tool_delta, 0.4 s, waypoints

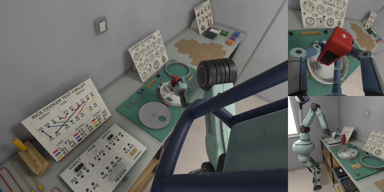R 244 762 812, -8 37 93, 100 -1 10, 36, tips 0 -38 147, 15 14 143, -14 13 143. Base. Camera 967, 3 74 67, 100 -4 0

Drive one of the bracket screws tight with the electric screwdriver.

R509508496500499501485t500528490i506483498m494484498 B500500500
